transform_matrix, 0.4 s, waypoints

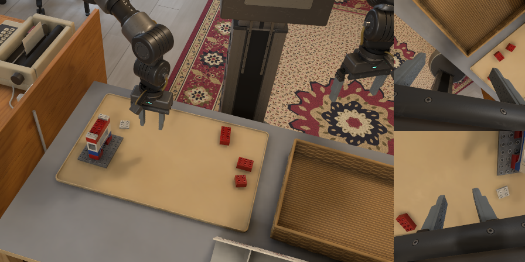R 493 -368 129, 0 -1 -100, -19 -98 1, 45. L 528 161 333, 0 0 -100, 31 -95 0, 110. Camera 1373 -275 1087, -67 3 -74, -3 100 7
right matrix: 0.981 -0.195 0.003 0.493 -0.195 -0.981 -0.008 -0.368 0.005 0.007 -1.000 0.129; gripper: 0.045
left matrix: 0.952 0.306 0.000 0.528 0.306 -0.952 -0.001 0.161 0.000 0.001 -1.000 0.333; gripper: 0.110

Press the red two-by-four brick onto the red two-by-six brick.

right matrix: 0.991 -0.134 0.000 0.451 -0.134 -0.991 -0.006 -0.228 0.001 0.005 -1.000 0.094
left matrix: 0.952 0.306 0.001 0.527 0.306 -0.952 -0.002 0.161 0.000 0.002 -1.000 0.333
